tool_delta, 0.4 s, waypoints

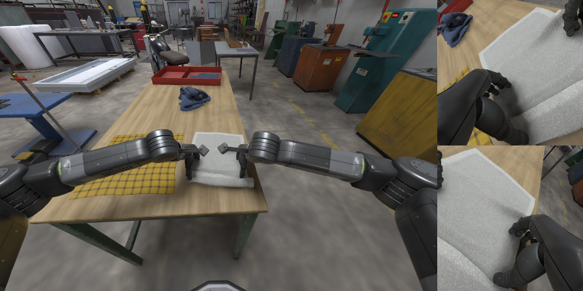R 88 450 374, -7 100 -2, 1 2 100, 78, tips 15 3 125, 21 95 125, 4 98 124, -12 90 121, -28 92 108. L -99 450 373, 8 100 -3, -15 -2 -99, 90, tips 15 4 124, 21 -97 125, 4 -105 124, -12 -96 121, -27 -94 107. Base. Camera 1268, 0 67 74, 100 0 0

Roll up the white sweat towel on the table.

R499494502502500500480t500510500i500490501m500489501r500495500l500494501 L499506502498500500436t501459497i500528499m500527501r500511500l500507502 B500501500
